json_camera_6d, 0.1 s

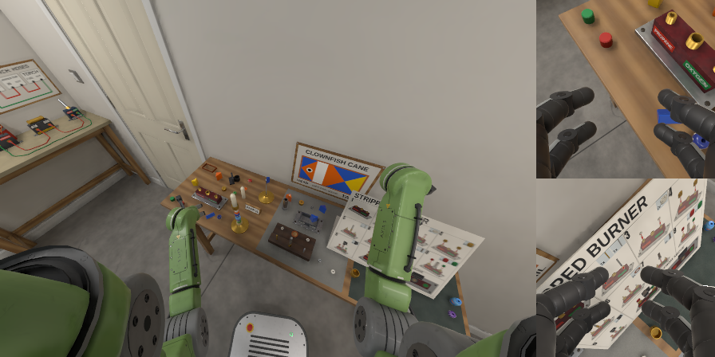R 435 128 597, 49 47 74, 28 71 -64, 28, tips 18 -23 147, 18 22 146, -18 23 146, -18 -23 146. L -362 165 831, -31 10 95, 88 -35 32, 57, tips 18 37 147, 18 -37 147, -18 -36 147, -18 36 147. Base. Camera 832, 0 -67 -75
{"right": {"position": [0.435, 0.128, 0.597], "rotation": [0.826, -0.523, -0.212, 0.284, 0.711, -0.644], "gripper": 0.028, "thumb": [0.018, -0.023, 0.147], "index": [0.018, 0.022, 0.146], "middle": [-0.018, 0.023, 0.146], "ring": [-0.018, -0.023, 0.146]}, "left": {"position": [-0.362, 0.165, 0.831], "rotation": [-0.367, -0.930, -0.016, 0.878, -0.352, 0.323], "gripper": 0.057, "thumb": [0.018, 0.037, 0.147], "index": [0.018, -0.037, 0.147], "middle": [-0.018, -0.036, 0.147], "ring": [-0.018, 0.036, 0.147]}, "base": [0.000, 0.000, 0.000]}

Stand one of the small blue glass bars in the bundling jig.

{"right": {"position": [0.435, 0.128, 0.597], "rotation": [0.826, -0.523, -0.212, 0.284, 0.710, -0.644], "gripper": 0.029, "thumb": [0.018, -0.023, 0.147], "index": [0.018, 0.022, 0.146], "middle": [-0.018, 0.023, 0.147], "ring": [-0.018, -0.023, 0.146]}, "left": {"position": [-0.331, 0.147, 0.852], "rotation": [-0.332, -0.930, -0.160, 0.867, -0.368, 0.335], "gripper": 0.057, "thumb": [0.018, 0.036, 0.147], "index": [0.018, -0.037, 0.147], "middle": [-0.018, -0.037, 0.147], "ring": [-0.018, 0.037, 0.147]}, "base": [0.000, 0.000, 0.000]}
